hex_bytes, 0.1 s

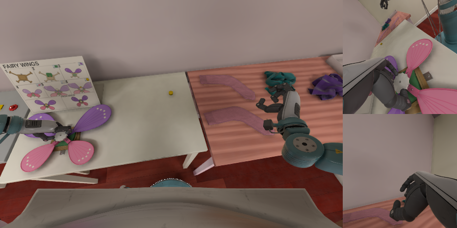R 344 378 300, -20 57 79, 64 -54 55, 17, tips 17 25 106, 17 70 108, 6 44 74. L -484 545 203, 0 100 0, -92 0 -39, 27, tips 16 -18 107, 16 -77 107, 7 -44 63. Base. Head 0 60. Camera 574, 0 87 50, 100 0 0

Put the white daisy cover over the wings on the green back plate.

800800800800800800D268008008008008008008008008007FF801822800800800DEA800800800800800800800800800800800800800800
